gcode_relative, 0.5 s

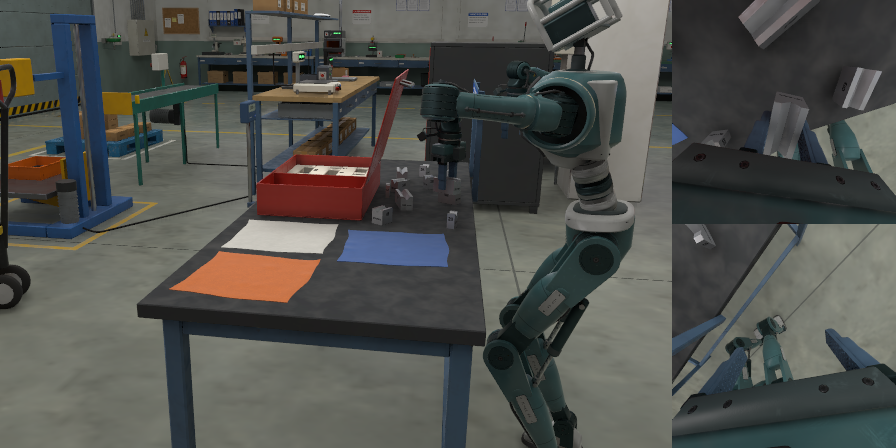R 240 -333 180, -1 0 -100, -33 -94 0, 110. L 343 123 84, 0 -1 -100, -33 -94 1, 36. Base. Camera -131 1938 503, 40 -87 -28, -91 -42 1

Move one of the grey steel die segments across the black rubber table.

T2 G91 G1 X-2.6 Y106.9 Z7.2 A0.3 B-0.2 C9.5 S0.5
